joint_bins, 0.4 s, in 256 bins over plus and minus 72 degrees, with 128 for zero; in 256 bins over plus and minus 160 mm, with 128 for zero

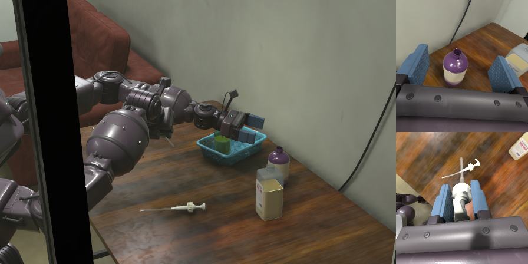R joints 129 31 -55 85 -85 69 -13, 698 214 339, -1 68 -73, 100 8 6, 28. L joints 50 89 -17 81 -16 -4 -79, 867 588 186, 99 -3 -14, -3 -100 -4, 94. Torso joints 60. Camera 1289 -1254 1115, -28 85 -44, 95 31 -1

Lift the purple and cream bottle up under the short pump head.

129 128 128 127 128 129 127 0 130 127 127 126 124 129 133 255 127
